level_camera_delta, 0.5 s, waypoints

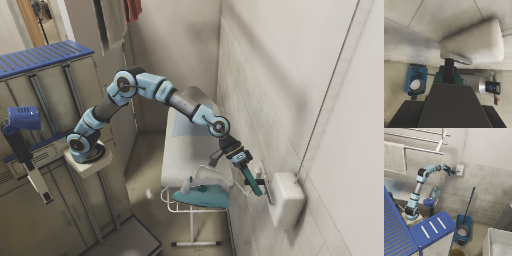R 207 643 529, 49 65 -58, 2 -67 -74, 19. Camera 1846, 0 59 81, 100 1 0

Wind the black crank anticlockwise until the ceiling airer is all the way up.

R501575440500500500481
